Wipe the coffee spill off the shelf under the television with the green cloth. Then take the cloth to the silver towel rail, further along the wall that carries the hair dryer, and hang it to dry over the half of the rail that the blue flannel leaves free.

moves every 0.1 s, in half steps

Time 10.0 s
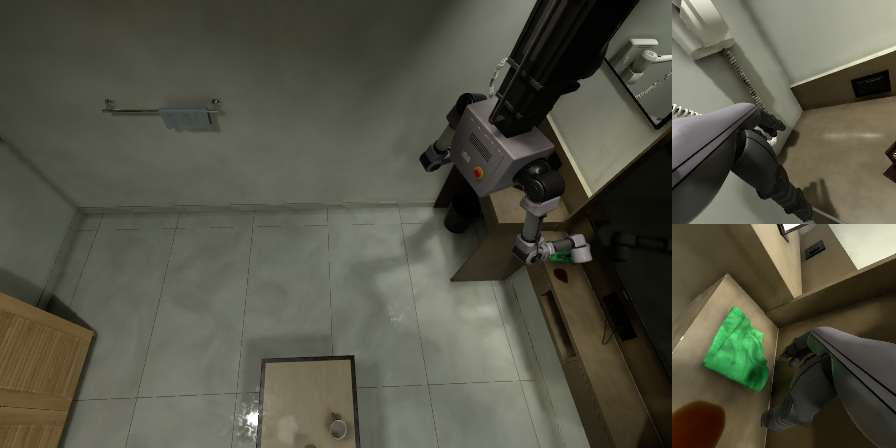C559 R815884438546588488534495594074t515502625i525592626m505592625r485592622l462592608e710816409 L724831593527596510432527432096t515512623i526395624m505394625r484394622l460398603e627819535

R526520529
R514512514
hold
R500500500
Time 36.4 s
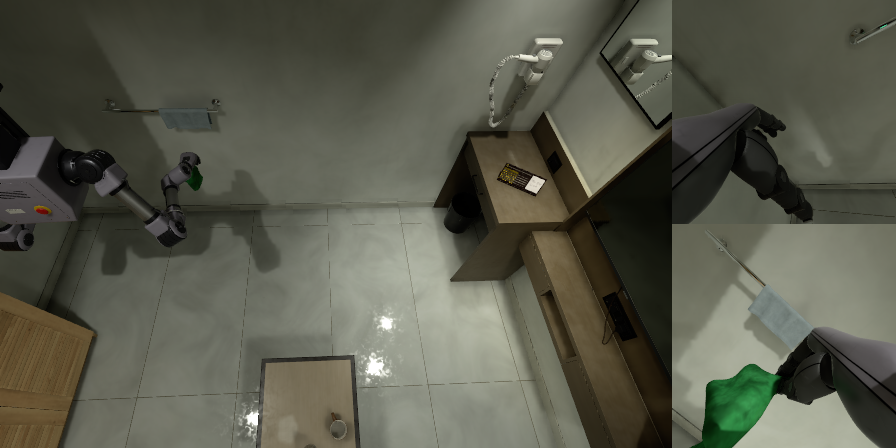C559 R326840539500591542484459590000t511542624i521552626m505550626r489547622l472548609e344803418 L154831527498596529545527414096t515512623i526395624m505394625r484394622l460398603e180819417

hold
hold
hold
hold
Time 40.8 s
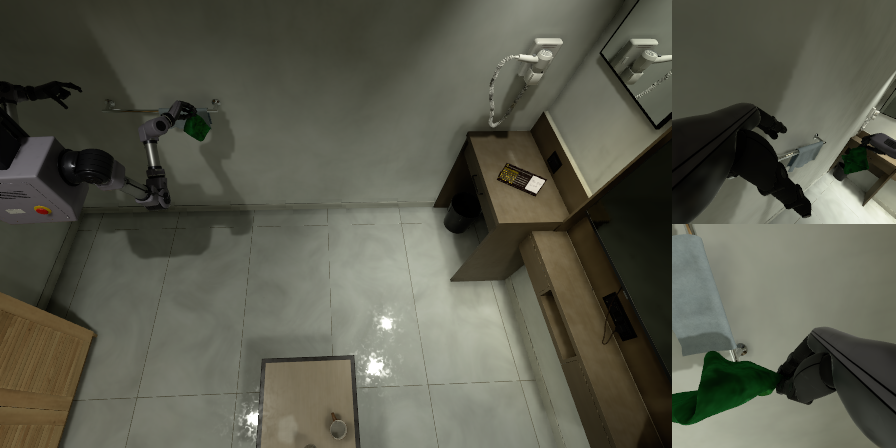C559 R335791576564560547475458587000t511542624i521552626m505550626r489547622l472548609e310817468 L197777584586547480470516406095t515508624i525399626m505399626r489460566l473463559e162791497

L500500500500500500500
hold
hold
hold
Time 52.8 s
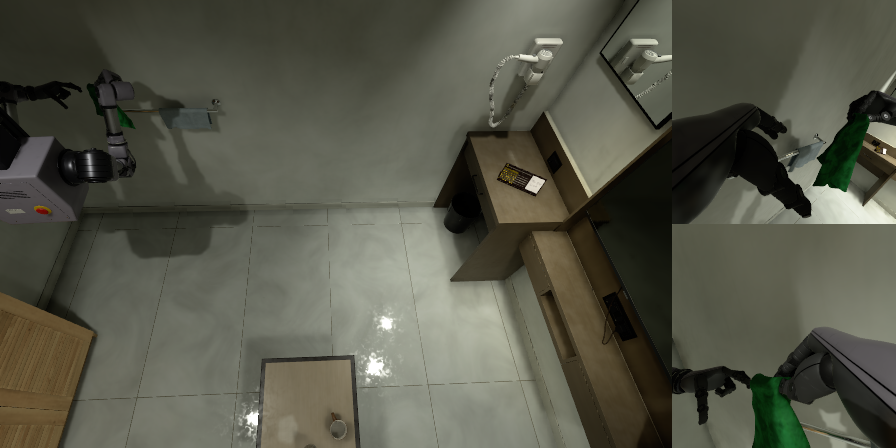C559 R242757581419558513491466593000t511543624i521552626m505550627r489547622l472548609e271798498 L197777584586547481470516406095t515508624i525399626m505399626r489460566l473463559e162791497

hold
hold
hold
hold
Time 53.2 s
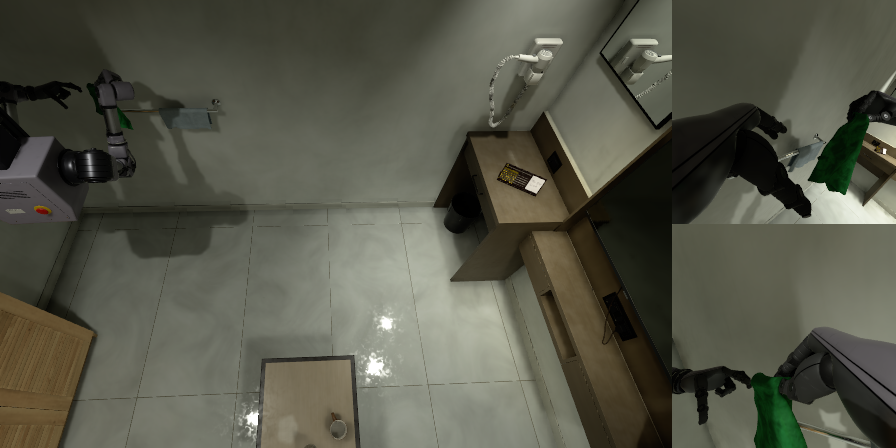C559 R242757581419558513491466593000t511543624i521552626m505550627r489547622l472548609e271798498 L197777584586547481470516406095t515508624i525399626m505399626r489460566l473463559e162791497

hold
hold
hold
hold
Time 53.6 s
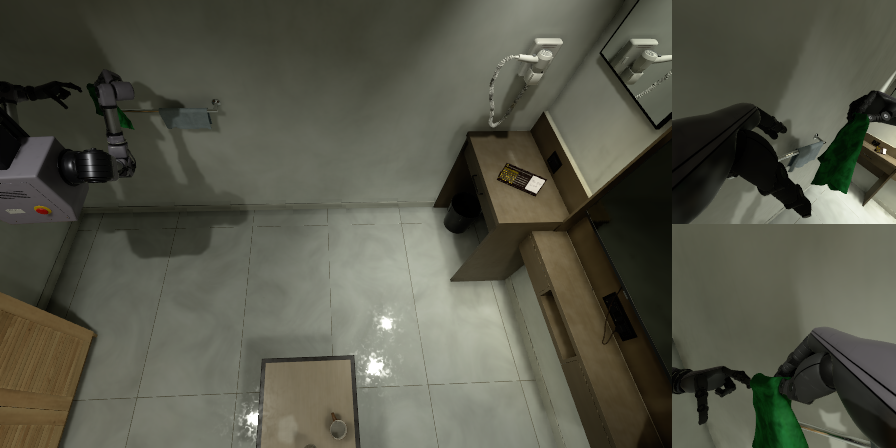C559 R242757581419558513491466593000t511543624i521552626m505550627r489547622l472548609e271798498 L197777584586547481470516406095t515508624i525399626m505399626r489460566l473463559e162791497

hold
hold
hold
hold
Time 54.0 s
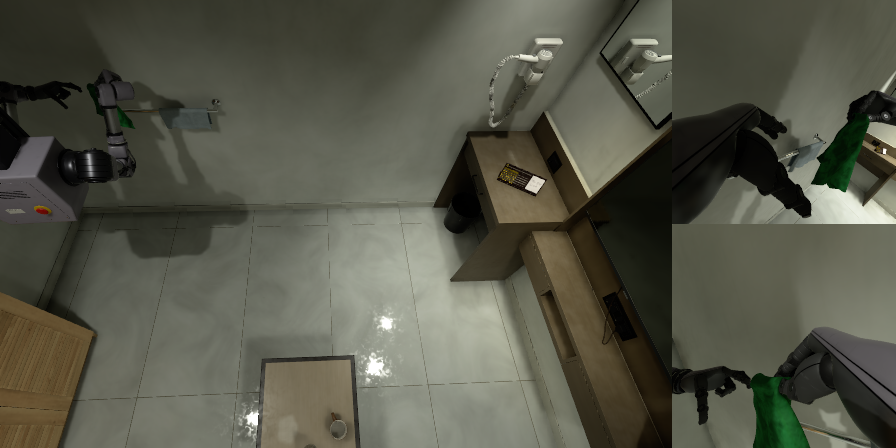C559 R242757581419558513491466593000t511543624i521552626m505550627r489547622l472548609e271798498 L197777584586547481470516406095t515508624i525399626m505399626r489460566l473463559e162791497

hold
hold
hold
hold
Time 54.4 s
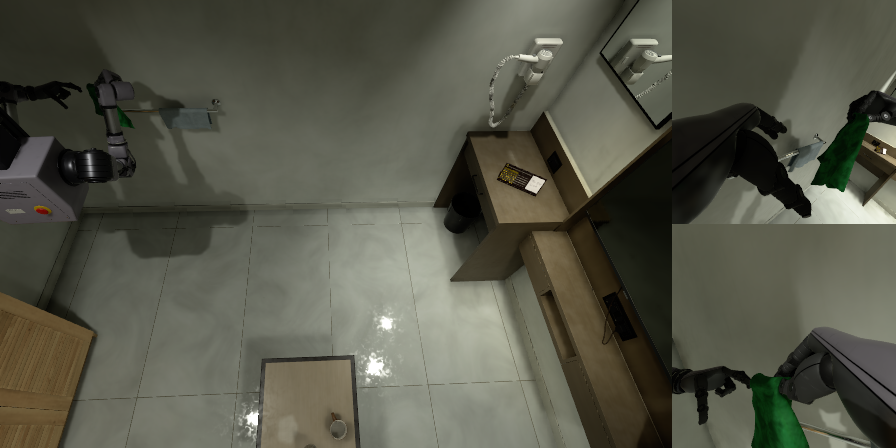C559 R242757581419558513491466593000t511543624i521552626m505550627r489547622l472548609e271798498 L197777584586547481470516406095t515508624i525399626m505399626r489460566l473463559e162791497

hold
hold
hold
hold
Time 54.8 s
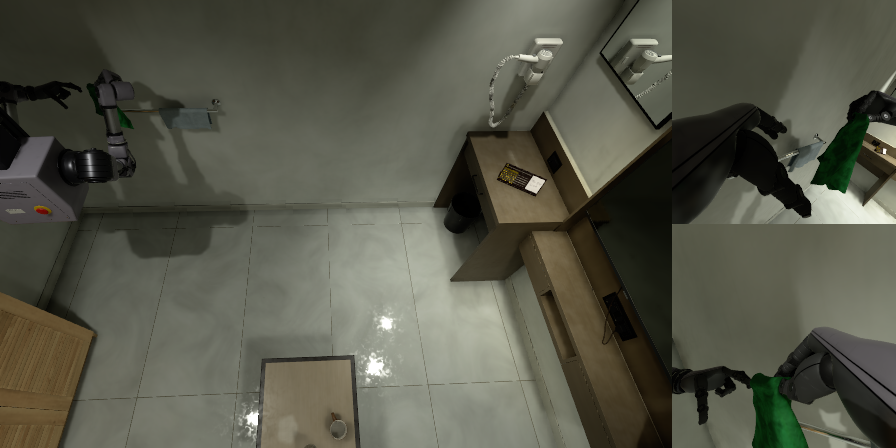C559 R242757581419558513491466593000t511543624i521552626m505550627r489547622l472548609e271798498 L197777584586547481470516406095t515508624i525399626m505399626r489460566l473463559e162791497

hold
hold
hold
hold
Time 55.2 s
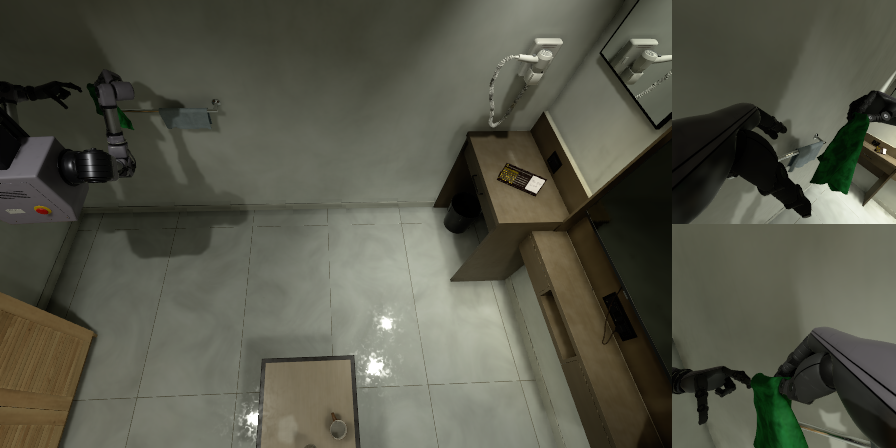C559 R242757581419558513491466593000t511543624i521552626m505550627r489547622l472548609e271798498 L197777584586547481470516406095t515508624i525399626m505399626r489460566l473463559e162791497

hold
L517512492500492500500t500499500i500498499
L537524484500482500500t500495500i500501499m500504499
L562538476500474500500i500501499
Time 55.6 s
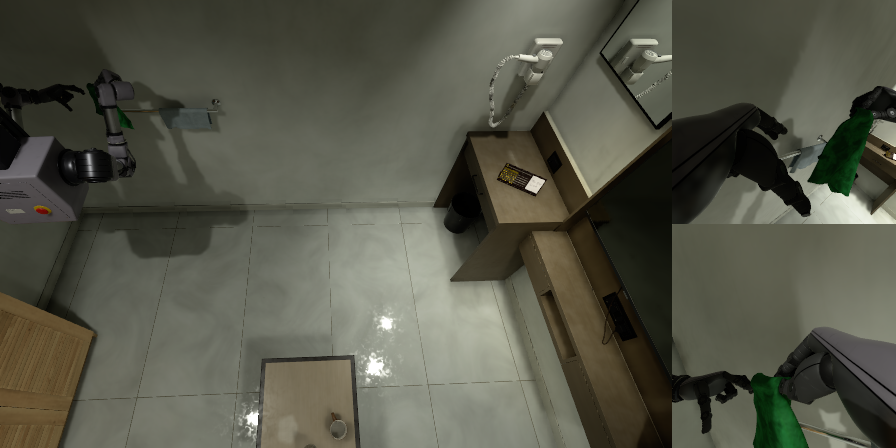C559 R242757581419558513491466593000t511543624i521552626m505550627r489547622l472548609e271798498 L202781583587547488478516404089t515506624i525403627m505401625r489460566l473463559e165795493

L570540474500470500500i500499499m500504500
L570538477500472500500i500497498m500506500
L562534483500478500500i500496498
L555530493t500499499i501493498m500505500
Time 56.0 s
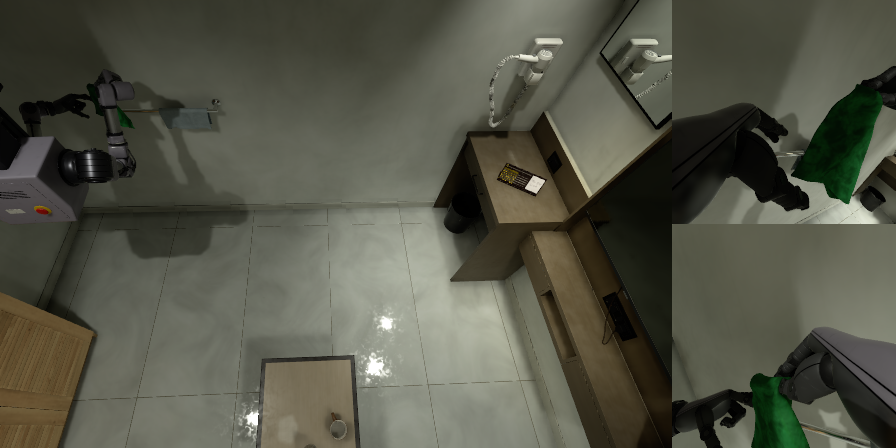C559 R242757581419558513491466593000t511543624i521552626m505550627r489547622l472548609e271798498 L215788579588547503495516401082t515503624i525405627m505407625r489460566l473463559e183807483

L552528498t500496500i501492498m500505501
L545524501500500500500t500495500m500505500
L538520501t500495500m500505500
L523512501t500495500m500505500
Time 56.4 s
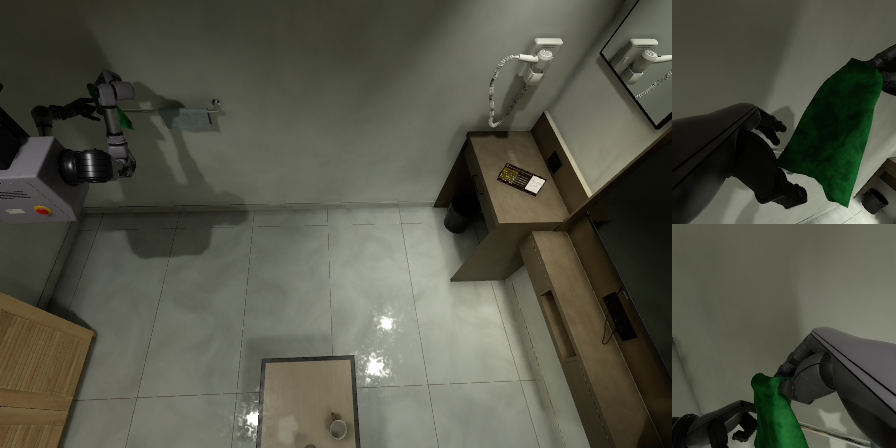C559 R242757581419558513491466593000t511543624i521552626m505550627r489547622l472548609e271798498 L224793579588547504495516401077t515497624i526397625m505414625r489460566l473463559e194809480

Lt500495500i500499500m500505500
Lt500496500m500505500
Lt500496500m500505500
Lt500496500m500505500
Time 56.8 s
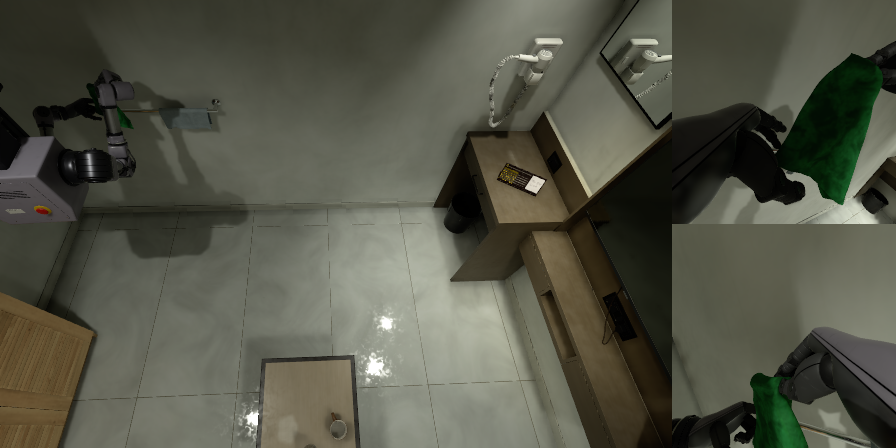C559 R242757581419558513491466593000t511543624i521552626m505550627r489547622l472548609e271798498 L224793579588547504495516401068t515492624i526398625m505420625r489460566l473463559e195808480

L500500500t500496500m500505500
Lt500496500m500505500
Lt500496500m500505500
Lm500505500
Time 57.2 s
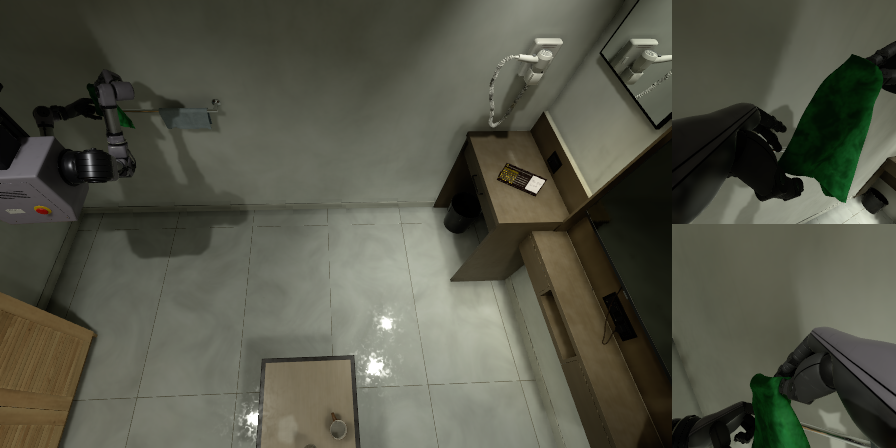C559 R242757581419558513491466593000t511543624i521552626m505550627r489547622l472548609e271798498 L224793579588547504495516401060t516487624i526398626m505427625r489460566l473463559e195808480

Lt500497500m500505500
Lt499497500m500505500
Lt499497500m500505500
Lt500497500m500505500
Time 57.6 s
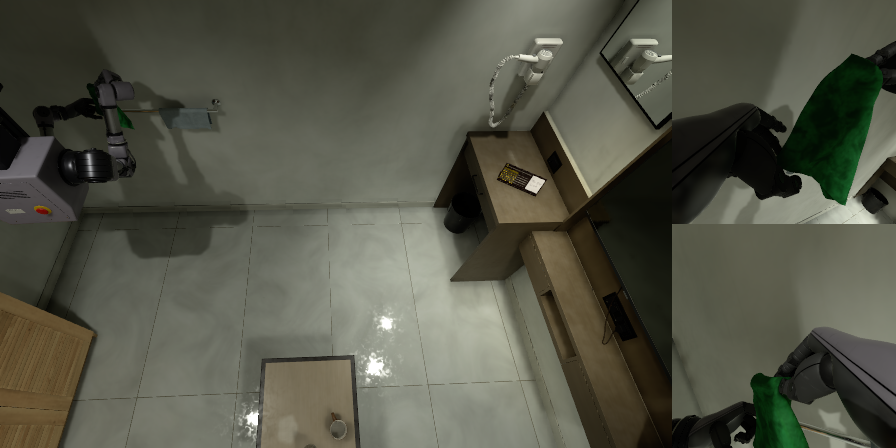C559 R242757581419558513491466593000t511543624i521552626m505550627r489547622l472548609e271798498 L224793579588547504495516401053t515484624i526398626m505433625r489460566l473463559e195808480

Lt500497500m500505500
Lt500497500m500505500
Lt500497500m500505500
Lt500497500m500505500
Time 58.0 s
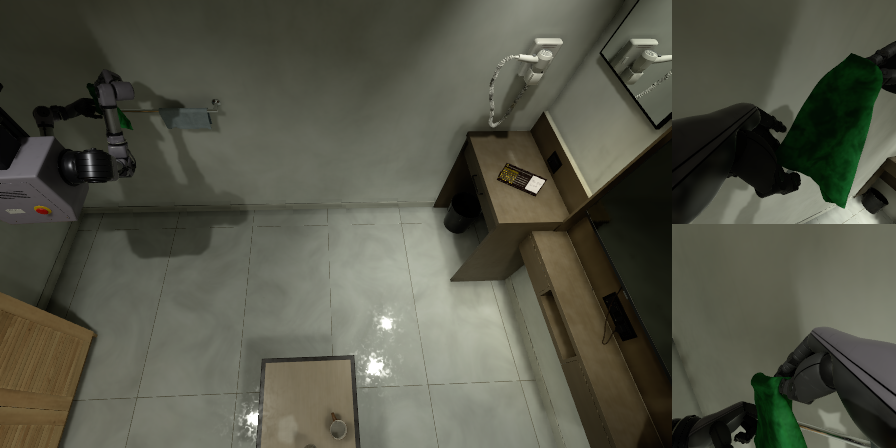C559 R242757581419558513491466593000t511543624i521552626m505550627r489547622l472548609e271798498 L224793579588547504495516401047t515480625i526398626m505440626r489460566l473463559e195808480

Lt500497500m500505500
Lt500497500m500505500
Lt500497500m500506500
Lt500497500m500506500
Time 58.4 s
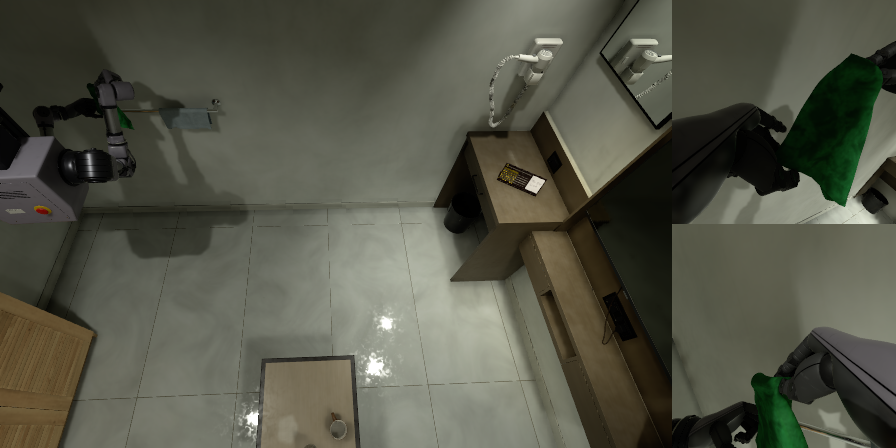C559 R242757581419558513491466593000t511543624i521552626m505550627r489547622l472548609e271798498 L224793579588547504495516401040t515477625i526398626m505447626r489460566l473463559e195808480

Lt500496500m500506500
Lt500496500m500506500
Lt500496500
Lt500496500
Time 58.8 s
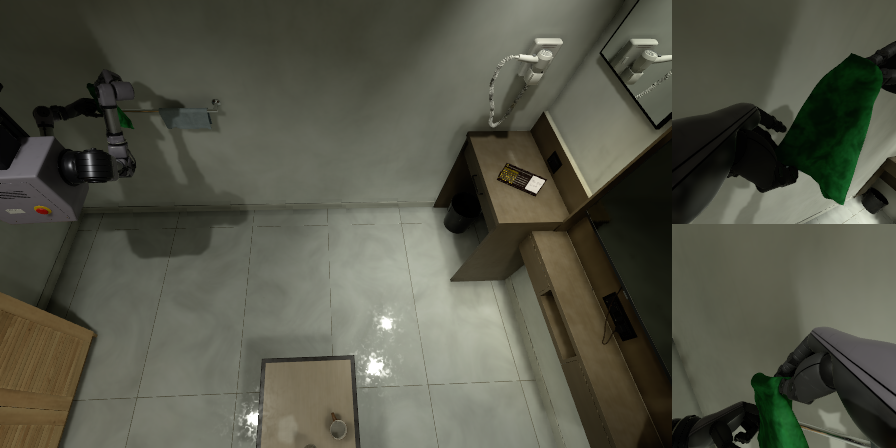C559 R242757581419558513491466593000t511543624i521552626m505550627r489547622l472548609e271798498 L224793579588547504495516401032t515472625i526398626m505453626r489460566l473463559e195808480

Lt500496500
Lt500496500
Lt500496500
Lt500496500
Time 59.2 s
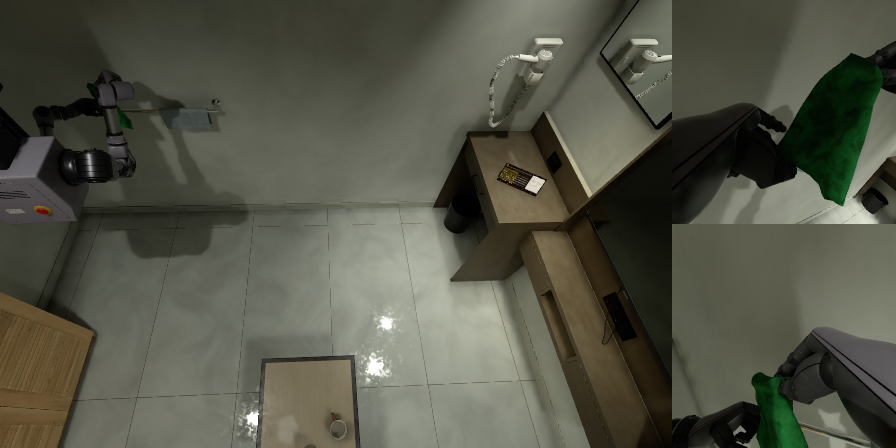C559 R242757581419558513491466593000t511543624i521552626m505550627r489547622l472548609e271798498 L224793579588547504495516401026t515467625i526398626m505453626r489460566l473463559e195808480

Lt500496500
Lt500496500
Lt500496500
Lt500496500
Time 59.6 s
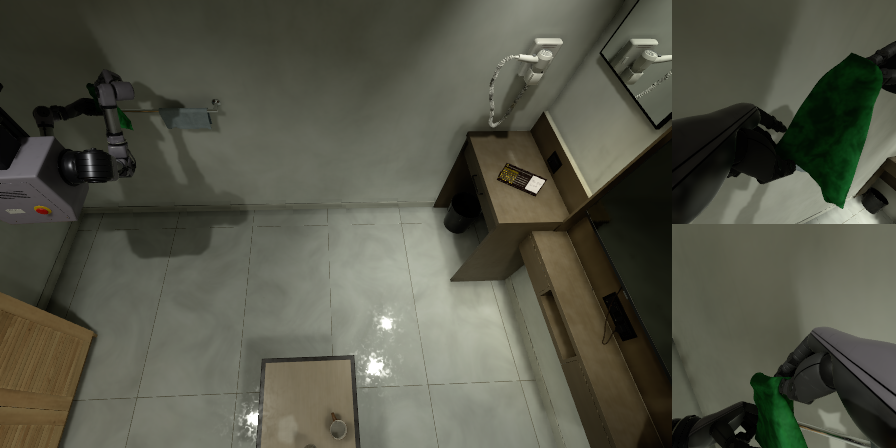C559 R242757581419558513491466593000t511543624i521552626m505550627r489547622l472548609e271798498 L224793579588547504495516401022t515462625i526398626m505453626r489460566l473463559e195808480

Lt500495500
Lt500495499
Lt500494499
Lt500494499m500501499
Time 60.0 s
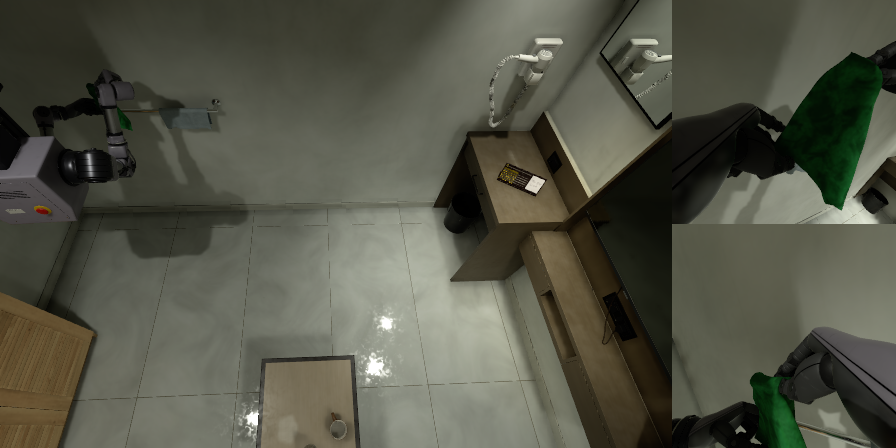C559 R242757581419558513491466593000t511543624i521552626m505550627r489547622l472548609e271798498 L224793579588547504495516401018t516458624i526398626m505453626r489460566l473463559e195808480

hold
Lt499497500
hold
Lt499497499
Lt500491497i500503501m500505497r500500499
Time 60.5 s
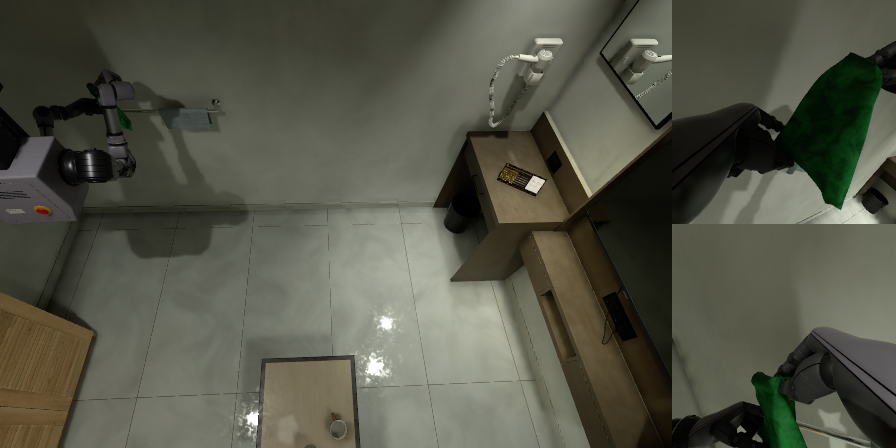C559 R242757581419558513491466593000t511543624i521552626m505550627r489547622l472548609e271798498 L224793579588547504495516401016t516455625i526398626m505452626r489460566l473463559e195808480

Lt502477490i499511503m500512493r500500497l500499498
Lt505465480i499519503m500519488l500500497
Lt504467478i499518502m500518487r500500497
Lt502483488m500510493r500500497l500500498
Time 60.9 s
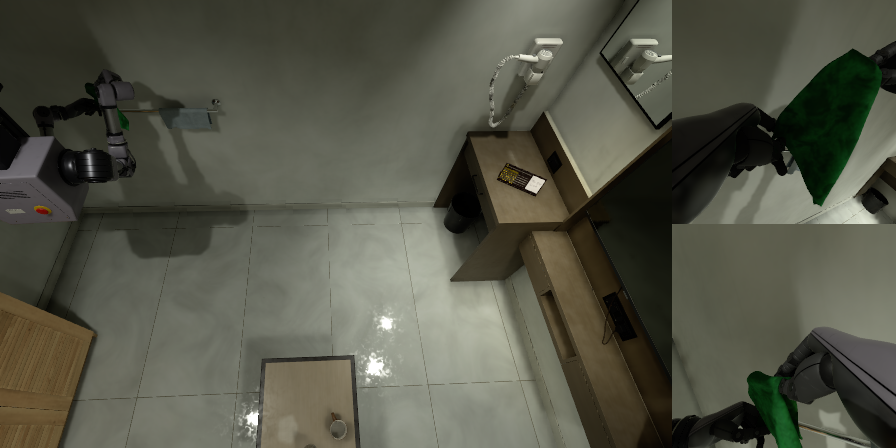C559 R242757581419558513491466593000t511543624i521552626m505550627r489547622l472548609e271798498 L224793579588547504495516401000t519428612i524413628m505467616r489460563l473462557e195808480

Lt501493495m500503499r500500497l500500498
Li500507501m500501500r500500497l500500498
Li500508501r500499497l500500498
Lm500502498l500499498
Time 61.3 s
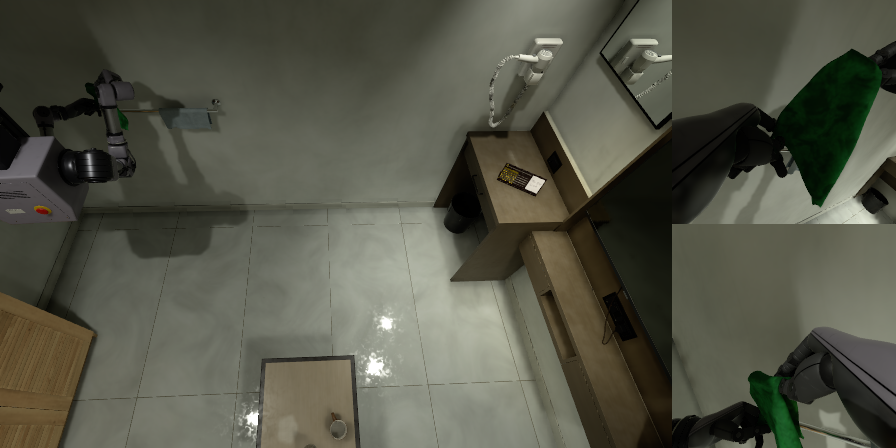C559 R242757581419558513491466593000t511543624i521552626m505550627r489547622l472548609e271798498 L224793579588547504495516401000t518428612i524412629m505468616r488459559l473462554e195808480

Lr500499498l500499498
Lr500499498l500499498
hold
Lr500499499l500499499
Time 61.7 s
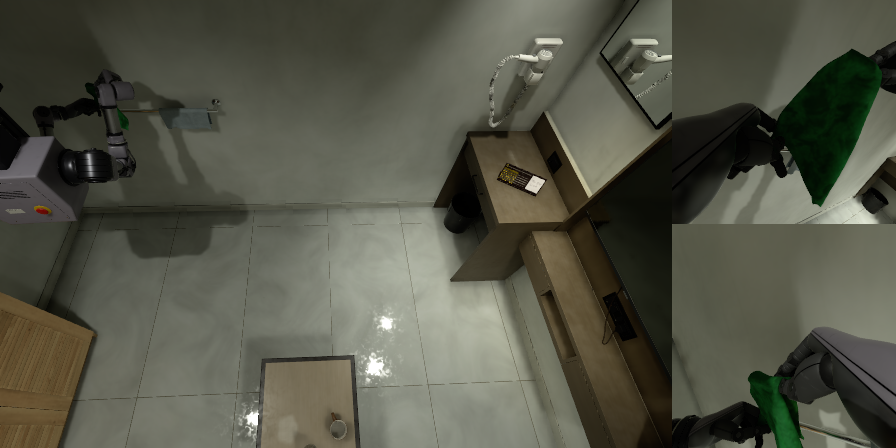C559 R242757581419558513491466593000t511543624i521552626m505550627r489547622l472548609e271798498 L224793579588547504495516401000t518428612i524412629m505468616r488458556l473461552e195808480

Ll500499499
Ll500499499
hold
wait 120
R503502507508500498500 L494496506511500502500
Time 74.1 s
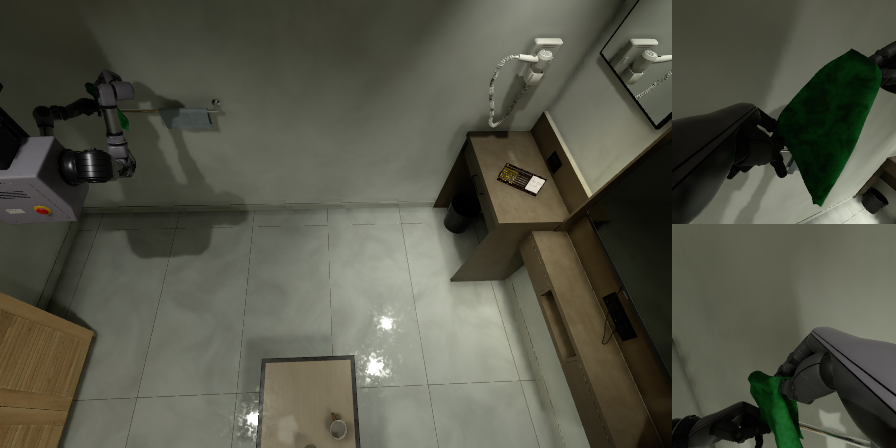C559 R242757581419558514491465593000t511543624i521552626m505550627r489547622l472548609e271798498 L224793579588547504495517402000t518428612i524412629m505468616r488457556l472460550e195808480

R508506513517502497500 L488494511521502504500
R511508519523502494500 L482492517532504507500
R512508522528502494500 L481490518536504507500
R515510524529502493500 L480488520538502508500
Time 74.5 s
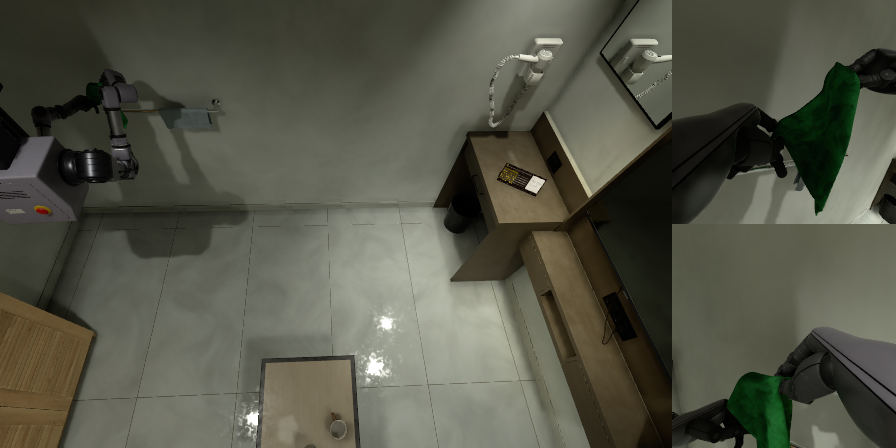C559 R244758585422557524490450586000t511543624i521553626m505550627r489547622l472548609e274800497 L220791583586550513492538408000t518428612i524412629m505468616r488457556l472460550e190809481

R515512524529502493500 L480488520538502508500
R515510524531502494500 L478490522538502508500
R513508523531504494500 L480490520536504507500
R515510524527506492500 L481488518538504508500
